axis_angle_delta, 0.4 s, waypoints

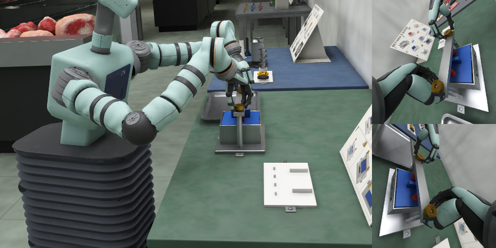R 582 -100 145, 0 0 -100, 58 82 0, 31, tips 13 18 104, 20 62 105, 5 62 105. L 548 100 145, 0 0 -100, -82 58 0, 30, tips 13 -19 104, 20 -62 105, 5 -62 105. Base. Camera 891 -1467 558, -31 90 -31, 95 31 -6

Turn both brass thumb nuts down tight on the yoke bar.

right position: 0.0 0.0 0.0; rotation: 0.74 -0.59 0.33 0.1; gripper: 0.9; thumb: 0.4 3.9 -1.7; index: -0.2 -2.1 -0.6; middle: -0.1 -1.8 -0.7
left position: 0.0 0.0 -0.1; rotation: -0.71 0.60 -0.37 0.1; gripper: 0.8; thumb: 0.3 -3.5 -1.5; index: -0.2 1.9 -0.5; middle: -0.1 1.8 -0.6
base: 0.0 0.0 0.0
